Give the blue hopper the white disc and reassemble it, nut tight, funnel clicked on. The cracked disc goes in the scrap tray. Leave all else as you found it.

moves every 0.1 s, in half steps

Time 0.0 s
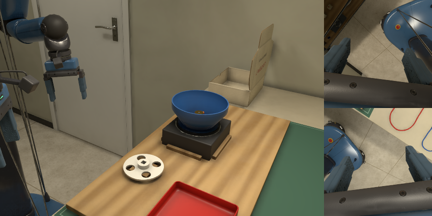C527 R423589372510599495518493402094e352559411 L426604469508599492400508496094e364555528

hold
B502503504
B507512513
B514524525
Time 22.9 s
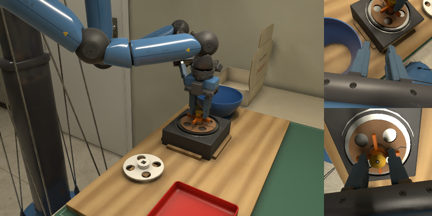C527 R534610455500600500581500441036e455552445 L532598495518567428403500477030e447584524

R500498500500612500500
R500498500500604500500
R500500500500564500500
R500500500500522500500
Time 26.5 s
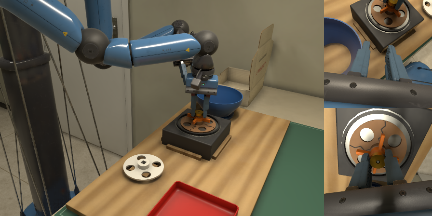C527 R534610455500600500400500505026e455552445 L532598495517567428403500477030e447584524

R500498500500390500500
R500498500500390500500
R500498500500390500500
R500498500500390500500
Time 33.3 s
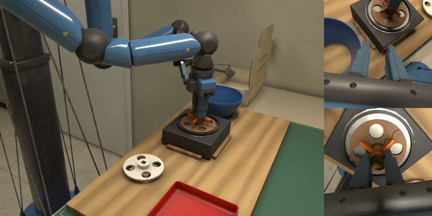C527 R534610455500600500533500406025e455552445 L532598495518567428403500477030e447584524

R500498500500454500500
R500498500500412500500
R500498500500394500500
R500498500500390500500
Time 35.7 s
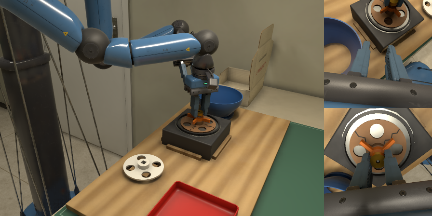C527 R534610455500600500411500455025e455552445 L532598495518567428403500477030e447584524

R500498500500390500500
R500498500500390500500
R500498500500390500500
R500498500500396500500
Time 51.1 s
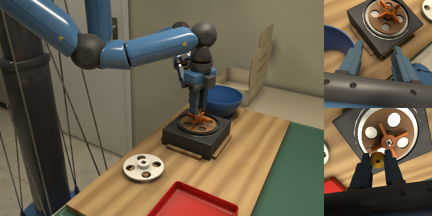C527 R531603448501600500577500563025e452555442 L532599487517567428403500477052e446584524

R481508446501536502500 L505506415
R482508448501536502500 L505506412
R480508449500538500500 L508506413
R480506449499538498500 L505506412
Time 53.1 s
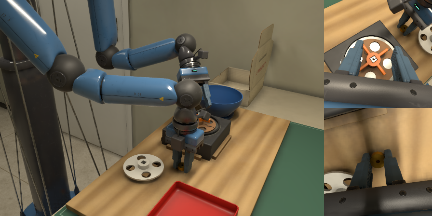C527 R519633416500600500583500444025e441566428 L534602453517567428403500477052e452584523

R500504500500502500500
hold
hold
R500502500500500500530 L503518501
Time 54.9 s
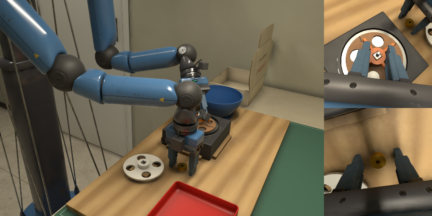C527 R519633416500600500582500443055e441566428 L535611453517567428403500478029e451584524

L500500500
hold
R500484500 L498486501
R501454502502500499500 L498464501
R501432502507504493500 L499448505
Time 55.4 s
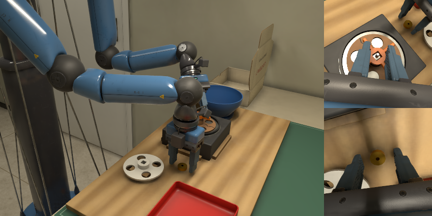C527 R520629416500600501582500443055e440566428 L535607453517567428403500477029e452584523

R500426504516510488500 L496444516
R502428508523514484500 L491456538
R507432512524516481500 L484478566
R510444520524516481500 L478494584
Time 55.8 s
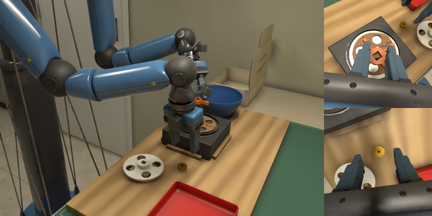C527 R520615417511599513577499436055e436569426 L534599459517567428403500477029e450584524

R513454532524516481500 L478498591
R516468542522516479500 L478500591
R520478551521516478500 L478502591
R524488558521516478500 L480502582
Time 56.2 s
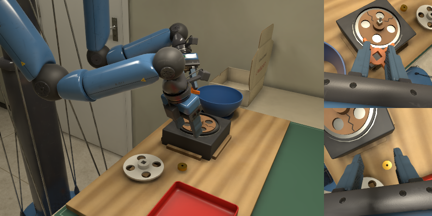C527 R524605426531591528568499426055e430572427 L528598482517567427403500477029e442584525

R525494564521516478500 L483500569
R526498569520514476500 L489500547
R526498569519516474500
R527498568518516475500 L500502504
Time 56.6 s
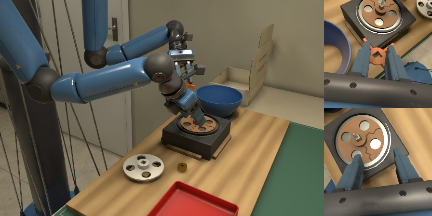C527 R530604441550579536558500419055e423576431 L526598492517567427403500477029e441584523

R527500568518516475500
R524498563516514476500 L500500500
R519498554513512478500
R513498537508508483500
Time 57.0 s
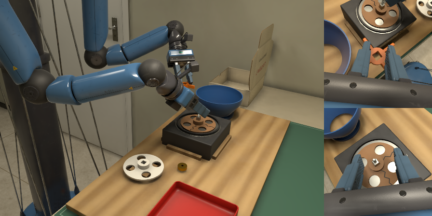C527 R535604453565566538550500413055e417579435 L526599492517567428403500478029e441584523

R505500516
hold
hold
hold
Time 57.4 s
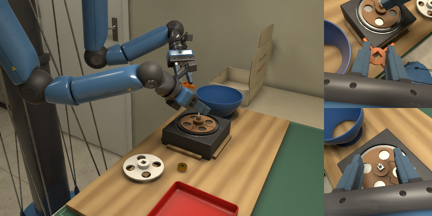C527 R536604456569561538548500412055e416579436 L526599492517567428403500477029e441584523

hold
R498522501
R498542501
R500546500
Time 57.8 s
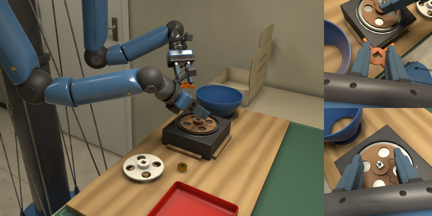C527 R536609456569561538548500412055e416579436 L526599492517567428403500477029e441584523

R500538500498500501500
R500522500
hold
R498500501
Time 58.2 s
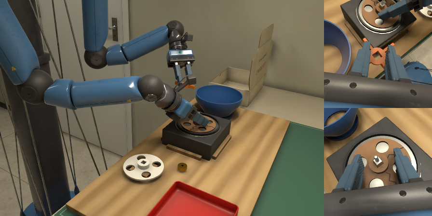C527 R536614456569562538548500412055e416579436 L526599492517567428403500477029e441584523

hold
R500500500500500500460
R500498500500500500460
R500498500500500500460
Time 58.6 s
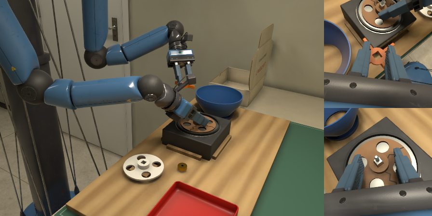C527 R536614456569562537548500412055e416579436 L526599492517567428403500477029e441584523

hold
R500500500500500500460
R500500500500500500461
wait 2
R500496500
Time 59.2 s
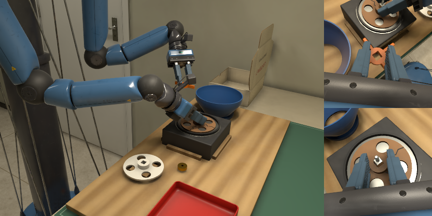C527 R536614457569562538548500412032e416579436 L526599492517567428403500477029e441584523

R500472500
R500444500
R499432498
R496432490500502500500
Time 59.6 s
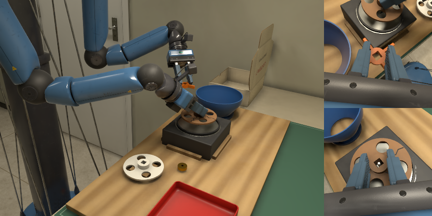C527 R536604456569562537548500412032e416579436 L526599492517567428403500477029e441584523

R495450456500506500500
R491474424500508500500
R487492402502510499500
R485502394502512499500
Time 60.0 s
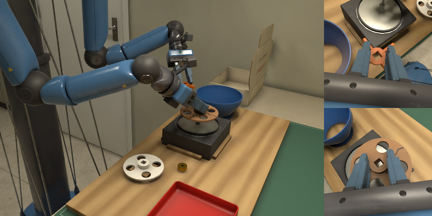C527 R534597442571562534543500410032e415579432 L526599492517567427403500477029e441584523

R484506393500512500500
R485506394498514501500
R486506396498514501500
R486506396500512500500
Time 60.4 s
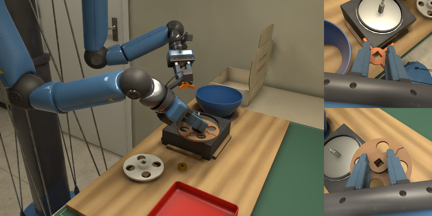C527 R530599418574562527534500406032e413580427 L526599492517567428403500477029e441584523

R487506393500512500500
R484506393500514500500
R485504394499514498500
R485506394497512499500
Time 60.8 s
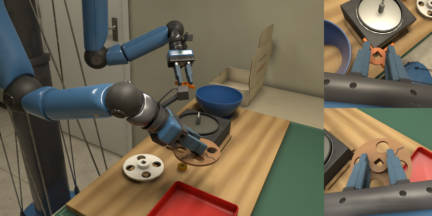C527 R527600395576561520525500403032e413579421 L526599492517567428403500477029e441584523

R485508394498512501500
R484516397500514500500
R488534407500516500500
R490554422500516500500
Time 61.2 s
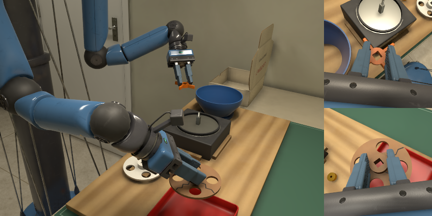C527 R524605373578562512515500401032e415577414 L526599492517567428403500477029e441584523

R493564450498514501500
R496564482498510501500
R499540498
R499512503500502500500
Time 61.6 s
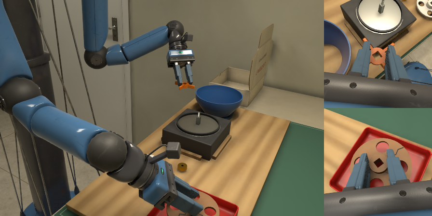C527 R523617366578562506508500400032e415576413 L526599492517567428403500477029e441584523

hold
hold
R500526500
R500552500
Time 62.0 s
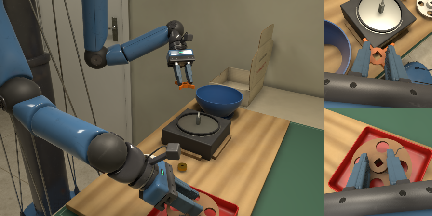C527 R523619366578562506507500400032e415576413 L526599492517567428403500477029e441584523

R500552500
R500538500
R498520501
R498506501
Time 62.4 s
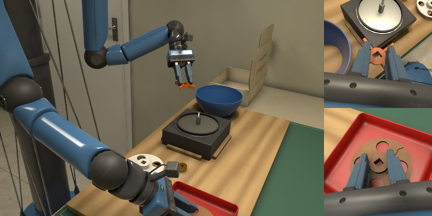C527 R523628366578562506507500400032e416576412 L526599492517567428403500477029e441584523

R498500501
hold
R500500500500500500526
hold
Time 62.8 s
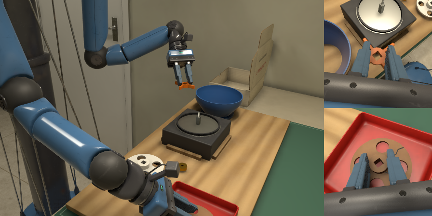C527 R523628366578562506507500400032e416576412 L526599492517567428403500477029e441584523

hold
hold
hold
hold
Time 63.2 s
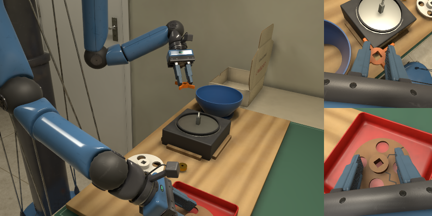C527 R523628366578562506507500400058e416576412 L526599492517567428403500477029e441584523

R500494500
R500468500
R498440504500498500500
R484430524500494500500
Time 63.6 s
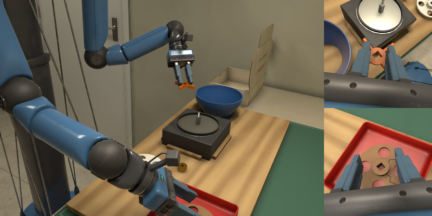C527 R523619367578562506508500400058e415576413 L526599492517567428403500477029e441584523

R471440548501488502500
R458464573499482503500
R450488587498478501500
R446500592500478500500
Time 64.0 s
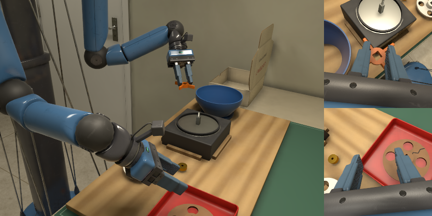C527 R513613383576563516522499402058e406580421 L526599492517567428403500477029e441584523

R444500593501478502500
R444500593501476502500
R444500593501476502500
R444502593501476502500
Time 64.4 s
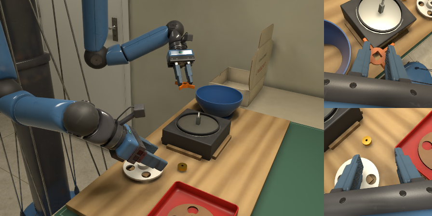C527 R501613403571564529538500407058e395583430 L526599492517567428403500477029e441584523

R446504589501478502500
R461520566501484502500
R477534540500490500500
R489526516
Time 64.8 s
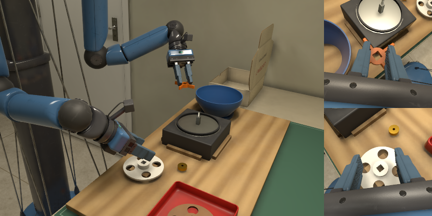C527 R493618416568565536547500412058e386584436 L526599492517567428403500477029e441584523

R496508505
R500500500500498500500
hold
hold
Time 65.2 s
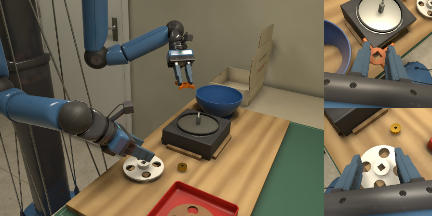C527 R493618416567565536548500412058e386584437 L526599492517567428403500477029e441584523

R502518499
R501536497
R501540497500502500500
R502534499
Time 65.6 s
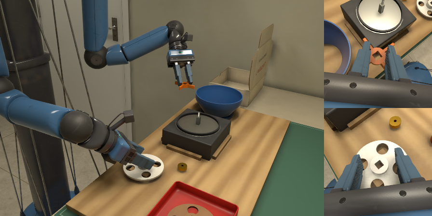C527 R493625415567565536547500412058e386584437 L526599492517567428403500477029e441584523

R500520500
hold
R498500501
hold
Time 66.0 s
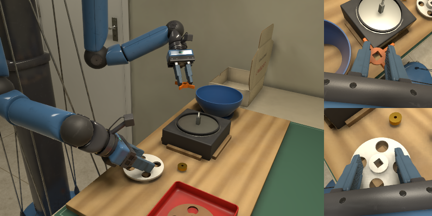C527 R493627415568565536547500412058e386584437 L526599492517567428403500477029e441584523

R500500500500500500460
R500498500500500500460
R500498500500500500460
hold
R500500500500500500460
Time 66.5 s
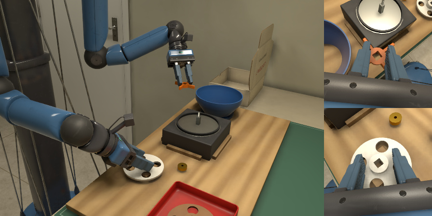C527 R493627415567565536547500412042e386584437 L526599492517567428403500477029e441584523

R500500500500500500460
R500500500500500500490
R500500500500500500490
R500494500500500500490
R500466500
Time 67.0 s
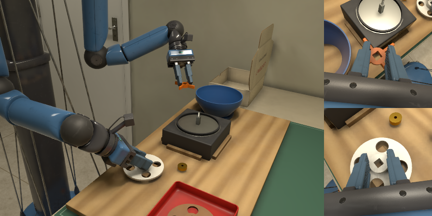C527 R493626415567565536547500412032e386584437 L526599492517567428403500477029e441584523

R500436500
R500414500
R505402504
R522412521
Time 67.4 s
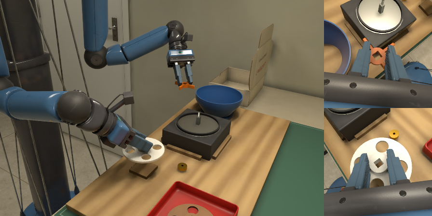C527 R494609415568565535547499412032e387584436 L526599492517567428403500477029e441584523

R542432542
R561462559
R570486569
R574498572
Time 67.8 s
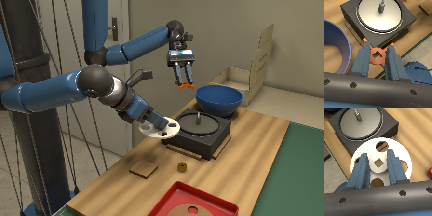C527 R506599427567565536547500412032e394584433 L526599492517567428403500477029e441584523

R574500572
R573500570
R573498570
R574500572
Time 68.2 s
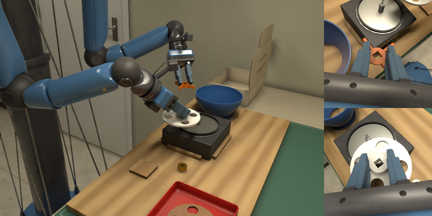C527 R520599441567565536547500412032e406582433 L526599492517567428403500477029e441584523

R570502569
R558506556
R541510541
R521508520
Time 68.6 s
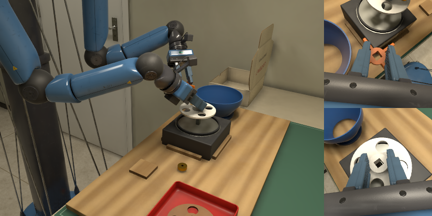C527 R535601456567565536547500412032e417579436 L526599492517567428403500477029e441584523

R506502506500498500500
hold
hold
hold
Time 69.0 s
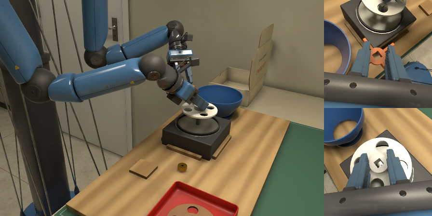C527 R536601456567565536548500412032e418578436 L526599492517567428403500477029e441584523

hold
hold
R502500499
hold
